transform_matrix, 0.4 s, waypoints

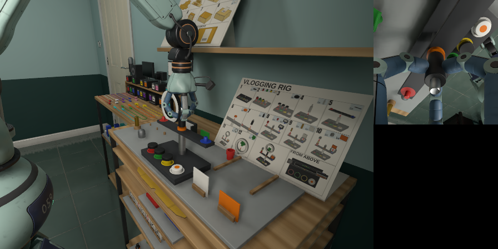R 462 79 982, 0 2 -100, -92 -39 -1, 20, tips 0 -18 132, 15 9 132, -15 9 132. Base. Camera 281 -512 1195, 30 89 -35, 95 -32 1
matrix: 0.386 -0.922 0.004 0.462 -0.922 -0.386 0.015 0.079 -0.012 -0.010 -1.000 0.982; gripper: 0.020; thumb: 0.000 -0.018 0.132; index: 0.015 0.009 0.132; middle: -0.015 0.009 0.132
base: 0.000 0.000 0.000

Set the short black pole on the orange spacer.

matrix: 0.547 -0.837 0.003 0.462 -0.837 -0.547 0.016 0.079 -0.012 -0.011 -1.000 0.982; gripper: 0.034; thumb: 0.000 -0.026 0.132; index: 0.022 0.013 0.133; middle: -0.022 0.013 0.132
